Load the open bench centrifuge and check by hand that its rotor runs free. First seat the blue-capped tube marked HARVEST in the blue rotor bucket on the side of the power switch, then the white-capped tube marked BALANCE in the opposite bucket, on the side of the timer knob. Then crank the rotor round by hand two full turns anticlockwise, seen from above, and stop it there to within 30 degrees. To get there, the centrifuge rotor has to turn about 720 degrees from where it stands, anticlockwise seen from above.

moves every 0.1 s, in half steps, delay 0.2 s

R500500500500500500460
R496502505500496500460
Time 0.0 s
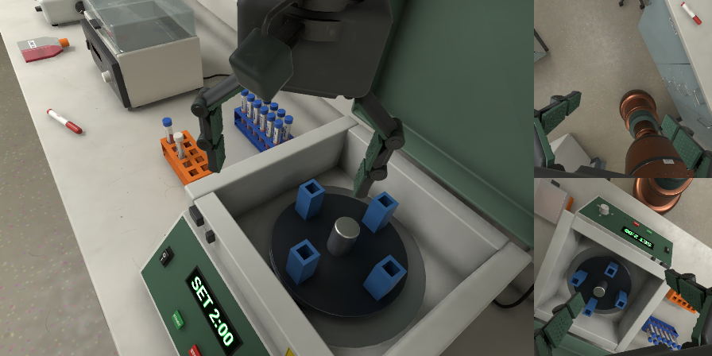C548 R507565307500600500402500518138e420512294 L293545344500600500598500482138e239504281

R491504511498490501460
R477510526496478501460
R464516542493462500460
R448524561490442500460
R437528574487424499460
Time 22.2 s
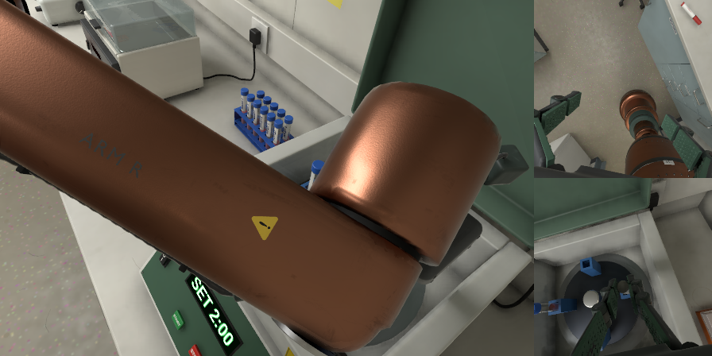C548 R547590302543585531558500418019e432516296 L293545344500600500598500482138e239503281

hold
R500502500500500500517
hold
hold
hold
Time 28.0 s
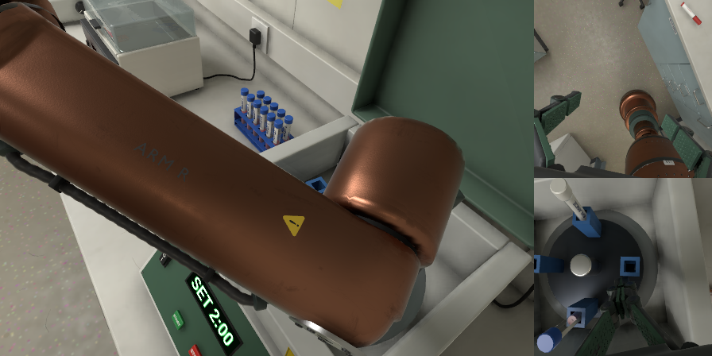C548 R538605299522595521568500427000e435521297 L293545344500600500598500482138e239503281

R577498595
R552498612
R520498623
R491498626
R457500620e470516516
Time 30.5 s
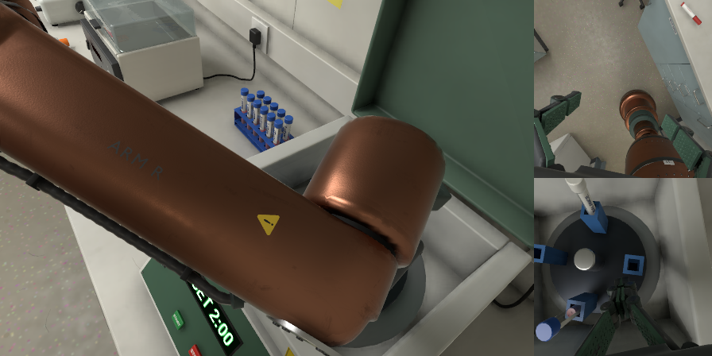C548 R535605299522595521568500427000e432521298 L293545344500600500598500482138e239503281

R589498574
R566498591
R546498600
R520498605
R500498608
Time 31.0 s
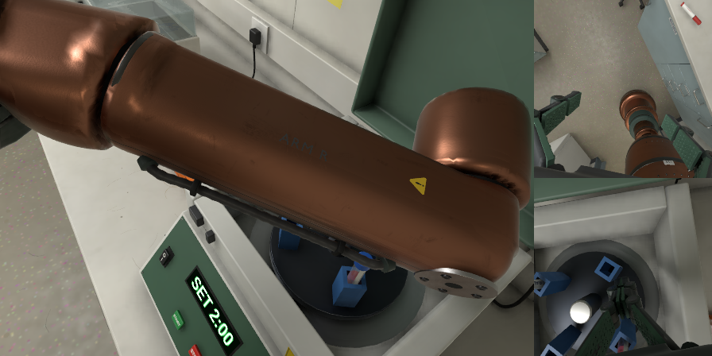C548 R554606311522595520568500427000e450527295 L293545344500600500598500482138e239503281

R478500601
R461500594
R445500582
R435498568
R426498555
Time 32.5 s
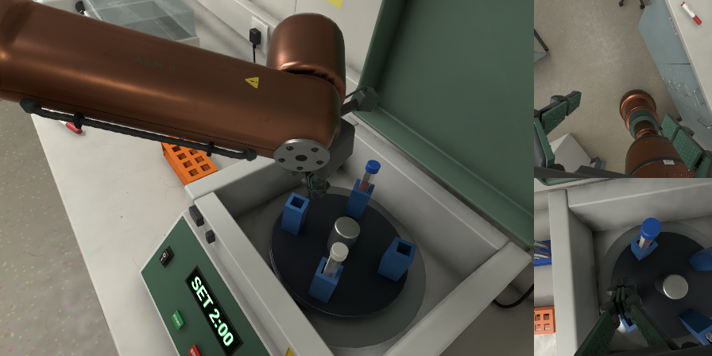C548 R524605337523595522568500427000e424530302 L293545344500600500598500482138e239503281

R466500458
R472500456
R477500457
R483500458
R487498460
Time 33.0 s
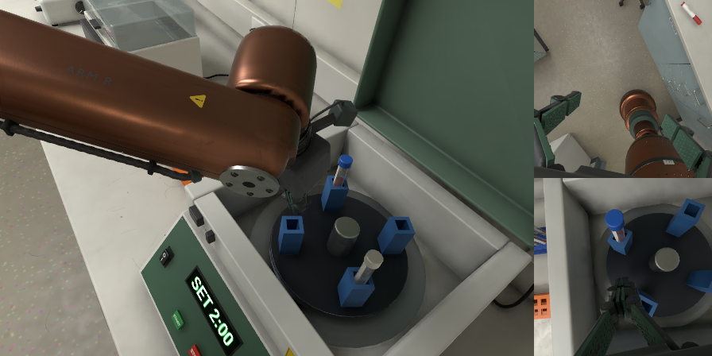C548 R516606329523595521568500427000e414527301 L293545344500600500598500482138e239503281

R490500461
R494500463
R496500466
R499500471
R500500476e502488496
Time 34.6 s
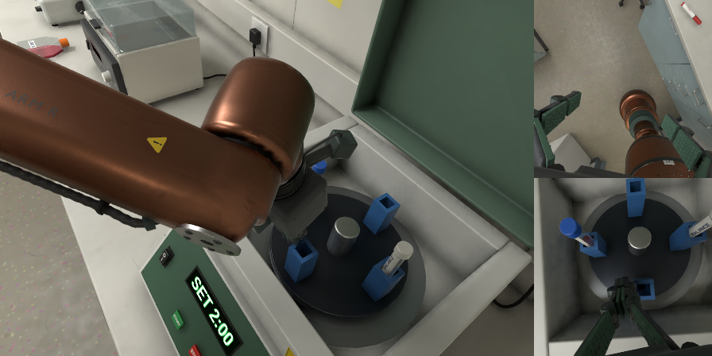C548 R514606316523595521568500427000e411523300 L293545344500600500598500482138e239503281

R499442498
R497424495
R493412493
R490412490
R489418488
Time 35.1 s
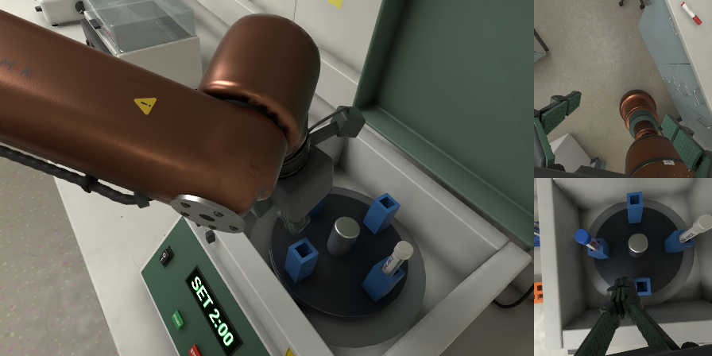C548 R514596316523595521568500427000e410520298 L293545344500600500598500482138e239503281

R490438490
R493456493e492474486
R497476495
R499488498
hold
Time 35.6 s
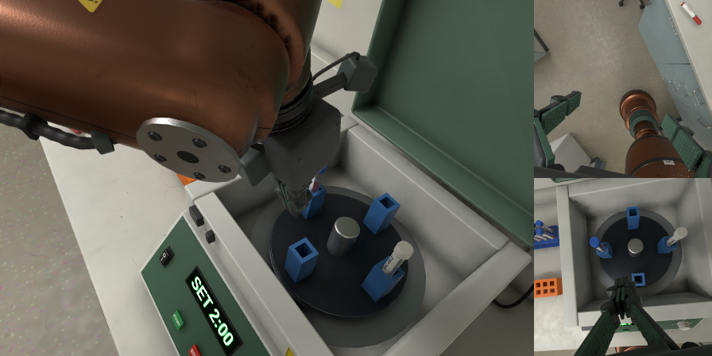C548 R512583314523595521568500427000e408513295 L293545344500600500598500482138e239503281

hold
hold
R495494496500500500540
R490488490500500500540
R479476481500500500540
R470464472500500500540
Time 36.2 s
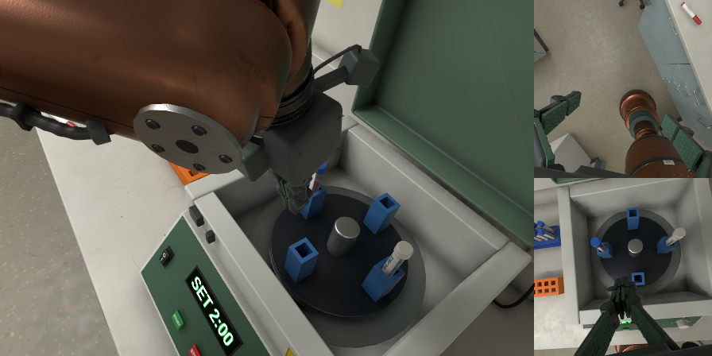C548 R511581314523595521568500427001e407512294 L293545344500600500598500482138e239503281

R462450463500500500540
R456444458500500500540
R451440454500500500540
R449440452498500501540
R452442456498500501540
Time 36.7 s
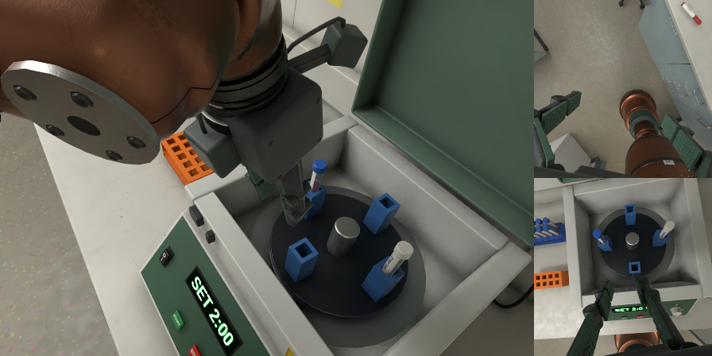C548 R505573307523595521568500427043e401508291 L293545344500600500598500482138e239503281

R457448459498500501533
R468460469
R477472477e481480479
R488484486
hold
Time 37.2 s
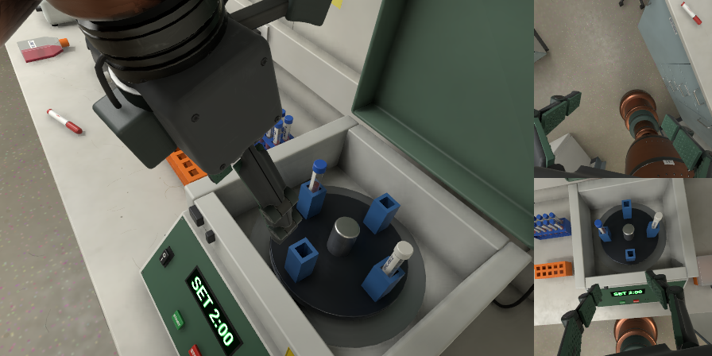C548 R496563300523595521568500427088e392503285 L293545344500600500598500482138e239503281

hold
hold
hold
hold
hold
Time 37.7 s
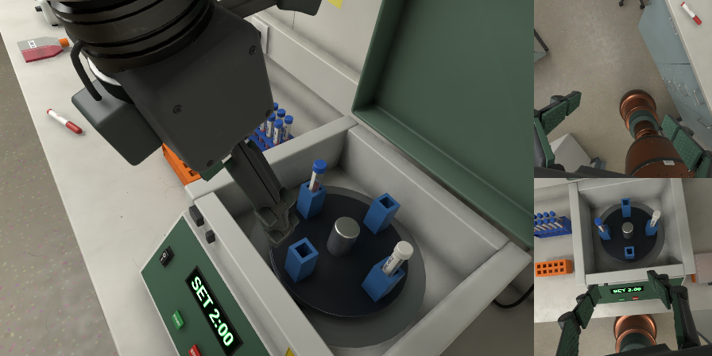C548 R495562299523595521568500427090e391501283 L293545344500600500598500482138e239503281

hold
hold
hold
hold
hold
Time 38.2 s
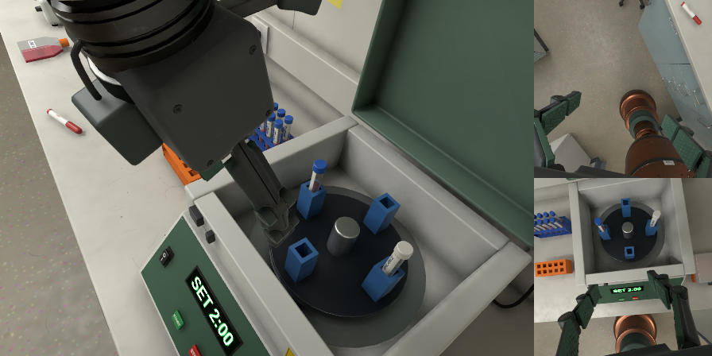C548 R495562299523595521568500427090e391501283 L293545344500600500598500482138e239503281

done
